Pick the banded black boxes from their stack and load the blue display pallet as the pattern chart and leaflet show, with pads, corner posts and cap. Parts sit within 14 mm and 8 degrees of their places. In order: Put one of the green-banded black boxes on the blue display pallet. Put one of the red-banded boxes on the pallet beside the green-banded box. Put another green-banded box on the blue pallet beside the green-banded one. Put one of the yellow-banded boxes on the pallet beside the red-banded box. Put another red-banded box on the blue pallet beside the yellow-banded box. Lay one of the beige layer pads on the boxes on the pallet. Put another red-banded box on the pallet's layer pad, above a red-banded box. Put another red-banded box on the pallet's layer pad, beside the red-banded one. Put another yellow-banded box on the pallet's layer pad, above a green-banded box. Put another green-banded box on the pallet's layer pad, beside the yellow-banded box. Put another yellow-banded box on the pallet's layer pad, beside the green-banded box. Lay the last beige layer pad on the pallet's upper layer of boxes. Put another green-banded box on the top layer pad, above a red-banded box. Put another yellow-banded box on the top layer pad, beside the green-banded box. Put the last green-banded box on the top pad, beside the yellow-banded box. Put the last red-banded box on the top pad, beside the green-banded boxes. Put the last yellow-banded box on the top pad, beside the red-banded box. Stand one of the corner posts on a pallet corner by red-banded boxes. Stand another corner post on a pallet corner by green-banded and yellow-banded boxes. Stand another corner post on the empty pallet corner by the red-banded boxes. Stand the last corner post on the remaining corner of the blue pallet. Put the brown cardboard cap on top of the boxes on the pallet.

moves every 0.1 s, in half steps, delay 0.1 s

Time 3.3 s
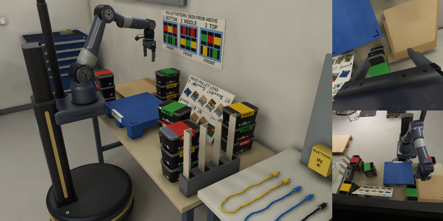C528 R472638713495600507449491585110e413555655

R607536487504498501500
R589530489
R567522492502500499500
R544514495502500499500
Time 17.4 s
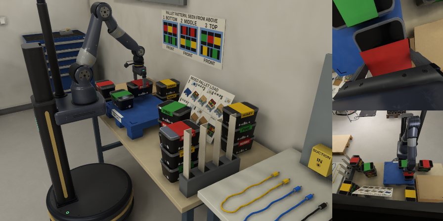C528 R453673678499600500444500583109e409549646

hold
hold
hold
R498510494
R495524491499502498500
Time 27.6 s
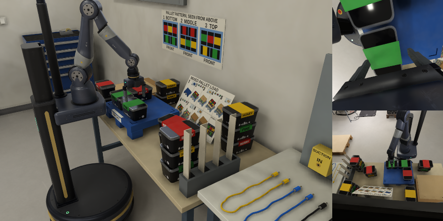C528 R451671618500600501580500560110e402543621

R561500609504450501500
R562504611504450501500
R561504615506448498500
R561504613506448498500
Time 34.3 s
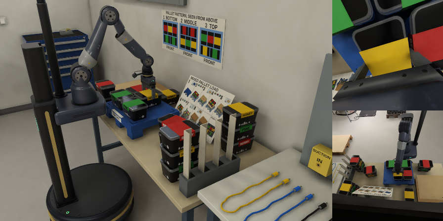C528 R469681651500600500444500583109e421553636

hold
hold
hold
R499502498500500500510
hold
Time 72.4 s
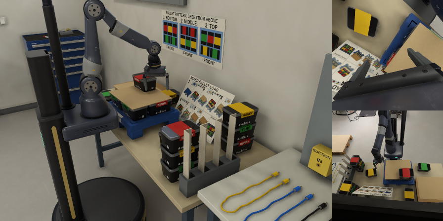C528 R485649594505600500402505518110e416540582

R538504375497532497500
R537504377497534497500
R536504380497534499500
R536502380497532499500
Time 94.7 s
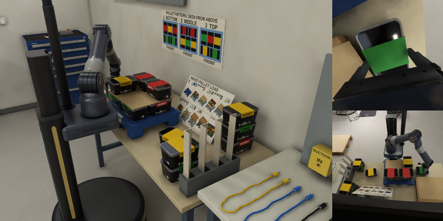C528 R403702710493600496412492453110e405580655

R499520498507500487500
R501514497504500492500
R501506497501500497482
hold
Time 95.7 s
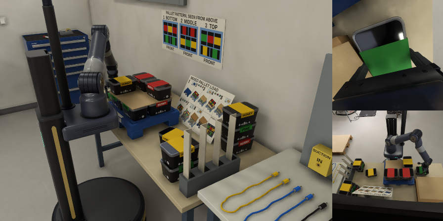C528 R403704709501600499412500453109e402580655

R502388493503508501500
R505372488500512500500
R507368483500514500500
R507364481500514500500
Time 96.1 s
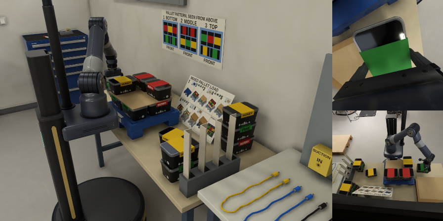C528 R404683708500600500409500458109e402567645

R508362479500514500500
R508364479500516500500
R511362474502518499500
R517370461502522499500
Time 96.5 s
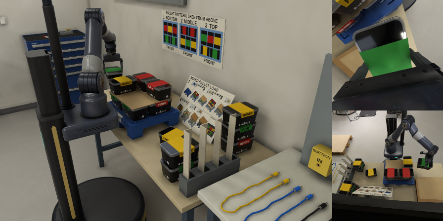C528 R405658705500600500406500466109e402554630

R526382444500528500500
R541416416500540500500
R556446390500552500500
R565474373500558500500
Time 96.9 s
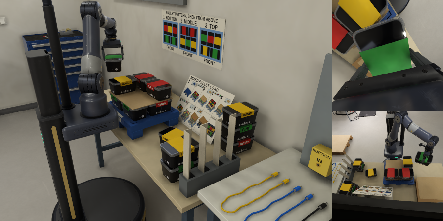C528 R411631692500600500401500490109e403545612

R568490368500560500500
R569498365500560500500
R569498365498562501500
R567500372498560501500
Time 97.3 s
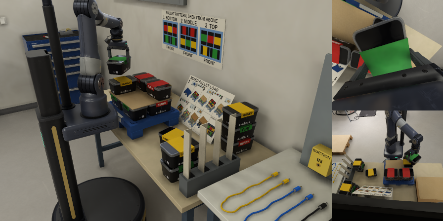C528 R426628665500600501406500534109e403539588

R566504375500560500500
R558518385499556498500
R551538400497552499500
R531566440498536501500
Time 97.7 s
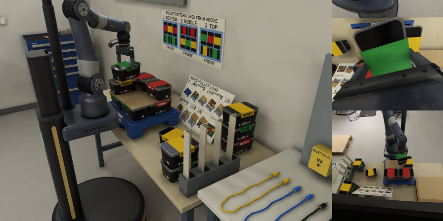C528 R439631638500600501429499571109e396539573

R512582477500520500500
R500576500499510498500
R494556508
R496526508
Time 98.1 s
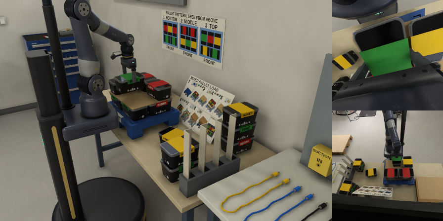C528 R443647631501600500444500583109e399539578

hold
R500496500501500502500
hold
hold
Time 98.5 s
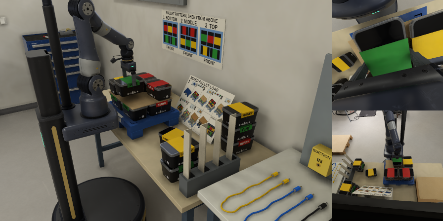C528 R442651632501600500444500583109e401539580

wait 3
R500496500
hold
hold
R499496498
hold
R503504501
R506518505
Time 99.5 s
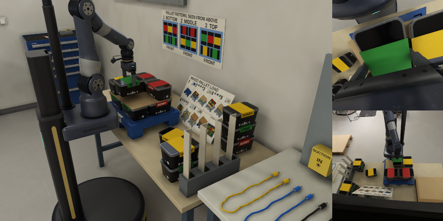C528 R442651632500600500445500583109e401539581

R507528508
R505528509
R503526510
R502520508
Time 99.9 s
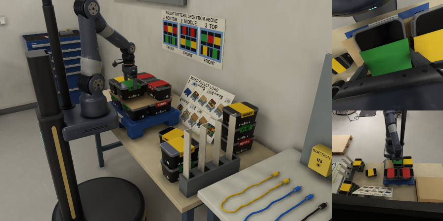C528 R444658634500600500445500583109e406539586

R501510504
hold
hold
R499504498500502500510
hold
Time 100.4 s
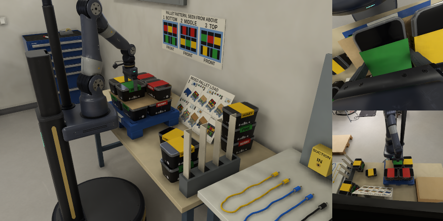C528 R444660635500600500445501583109e408540589

R499498498503500501500
R499482498508500504500
R499474498513500508500
R501476497516500510500
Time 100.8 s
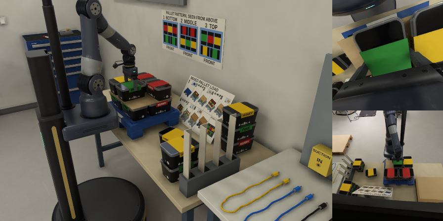C528 R444660635499600501445499583110e407540588

R501484502513500507500
R495492506
R495494506501500502500
R499490503
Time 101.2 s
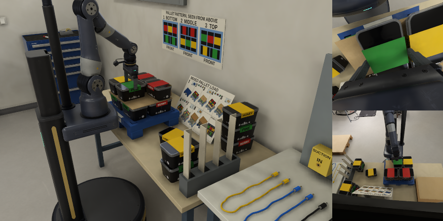C528 R443656635494599510445488583110e405539584

R501478497
R503458495
R513456475
R533472444497500499500
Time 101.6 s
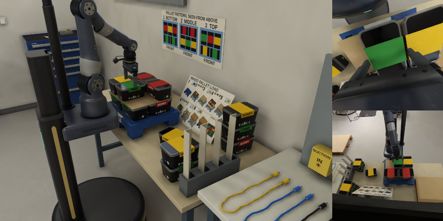C528 R443650635493599510445488583110e402539581

R552492417495502497500
R561510399494502495500
R562520390494500495500
R560524389492500496500
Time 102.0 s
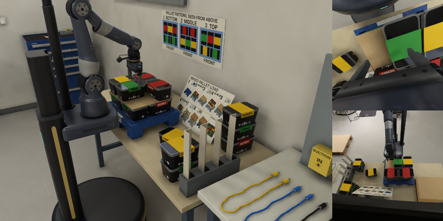C528 R453648620495600508446491584110e399539578

R558526385492502496500
R555526387492502496500
R554524385492500496500
R556524384492500496500
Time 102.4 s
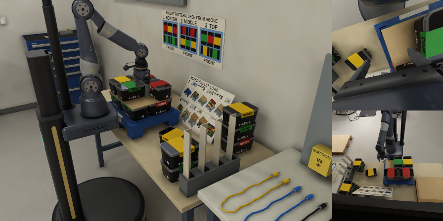C528 R465653596497600505446495584110e404539580

R556526384492502496500
R553524387492502496500
R555524387492500496500
R557524386492500496500
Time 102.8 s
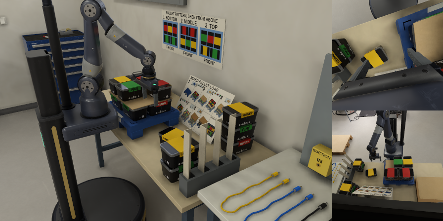C528 R477658572500600501447499585110e417540577

R559526387492500496500
R558524390492502496500
R559524387492502496500
R559524387492500496500
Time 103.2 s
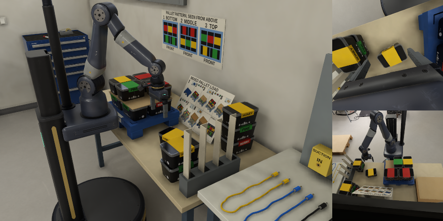C528 R490663548502600497447504585110e431545569

R558526390492500496500
R556524390494502495500
R554522397494502495500
R547520410
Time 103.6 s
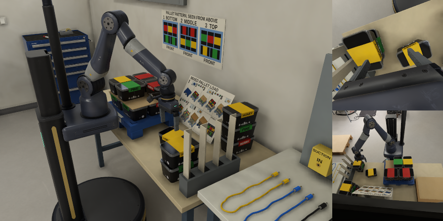C528 R501668527504600493448508585110e444553557

R538516427495500497500
R528512447495500497500
R516506470
R507502487
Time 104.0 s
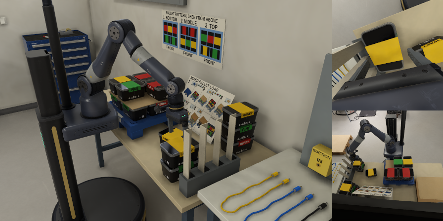C528 R511672508506599490449511585110e451561548

R501500497
hold
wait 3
R499498503
hold
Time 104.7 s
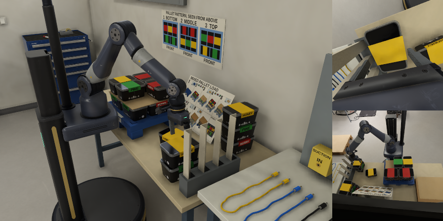C528 R512672506506599490449512585110e451562547

hold
hold
R499516503500498500500
R497532503500496500500
R498536501
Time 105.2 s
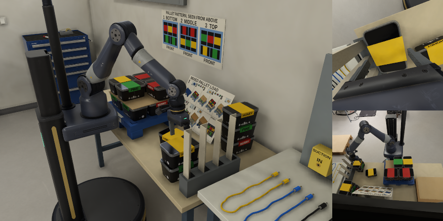C528 R512675506506599490448512585110e452562547

R499528498
R503518495
R504506492
R503508495505500503500
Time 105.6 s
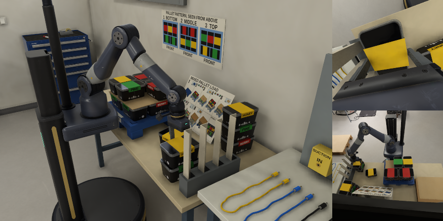C528 R512680506506599490447512584110e454565545

R499514498511500507500
R500520500513500508500
R500520500513500507500
R499514503508500504500
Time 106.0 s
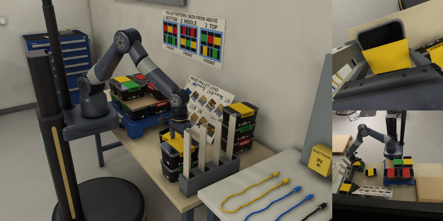C528 R512683505501600498447502585110e457569542

R499504503501500502482
R499500503500500500500
hold
hold
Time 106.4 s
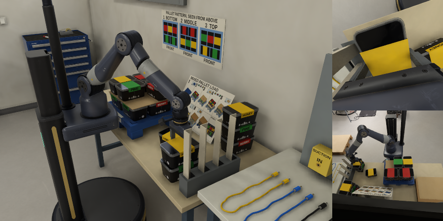C528 R512685505500600500447500585109e458571541

R498496501
R497474503
R494450508
R483432533
R469430562
R454444588
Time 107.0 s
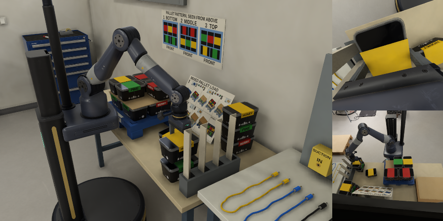C528 R511677508500600500447500585109e454565544

R446460603
R442468610500498500500
R444468608
R442468608
